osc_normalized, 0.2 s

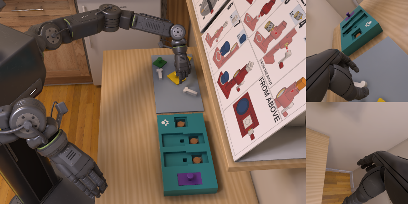R 544 -164 414, 0 0 -100, 100 0 0, 81, tips 13 -10 103, 18 89 104, 3 90 105, -11 90 102, -24 88 86. L 459 540 84, 0 -1 -100, -68 73 -1, 23, tips 12 -15 104, 13 -64 105, 5 -36 62, -8 -34 55, -18 -33 50. Base. Camera 857 -400 1093, -32 57 -76, 87 49 0

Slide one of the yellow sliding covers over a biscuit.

[0.000, 0.000, 0.000, 0.000, 0.000, 0.000, -1.00, 0.000, 0.000, 0.000, 0.000, 0.000, 0.000, 0.000, 0.000, 0.000, 0.000, 0.000, 0.000, 0.000, 0.000, 0.000, -0.113, 0.186, -0.058, 0.002, 0.000, -0.031, 0.44, 0.000, 0.000, 0.000, 0.000, 0.000, 0.000, 0.000, 0.000, 0.000, 0.000, 0.000, 0.000, 0.000, 0.000, 0.000, 0.000, 0.000, 0.000]
